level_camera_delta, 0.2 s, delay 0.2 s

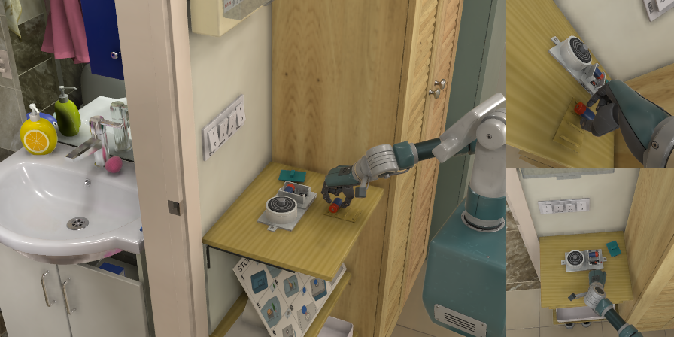R 216 1126 1619, 0 97 26, -90 -11 42, 15, tips 15 25 124, 15 68 125, 6 43 74, -10 40 66, -21 39 59. Base. Camera 1155, -1 53 85, 100 1 0

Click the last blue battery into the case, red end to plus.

R499505500500500500494t500505501i500497500m500500500r500500499l500500500
